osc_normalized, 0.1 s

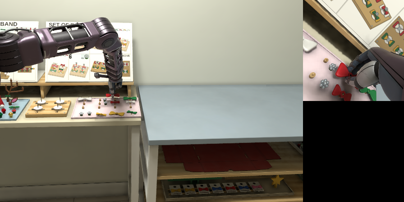R 619 -230 47, 6 3 -100, 91 40 7, 10, tips 13 27 105, 20 49 106, 6 51 105, -8 33 53, -18 33 48. Base. Camera -618 -817 578, 88 28 -38, 31 -95 3

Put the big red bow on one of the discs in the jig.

[-0.003, 0.006, -0.002, 0.000, 0.000, 0.000, 1.00, 0.000, 0.000, 0.000, 0.000, 0.000, 0.000, 0.000, 0.000, 0.000, 0.000, 0.000, 0.000, 0.000, 0.000, 0.000, 0.000, 0.000, 0.000]
